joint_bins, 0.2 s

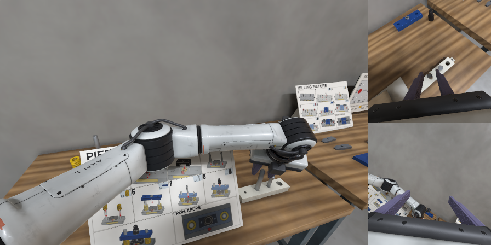R joints 66 47 2 139 -93 80 7, 371 -129 1395, 67 74 -7, 69 -59 42, 128. L joints 85 1 -83 64 -125 86 74, 632 -7 987, 46 9 -88, 19 -98 0, 40. Torso joints 401. Base. Head 28 28. Camera 151 43 1398, 78 41 -47, 47 -88 0

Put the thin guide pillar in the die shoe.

128 128 128 128 128 128 128 255 127 128 128 128 128 127 128 80 128 128 128 128 128 128
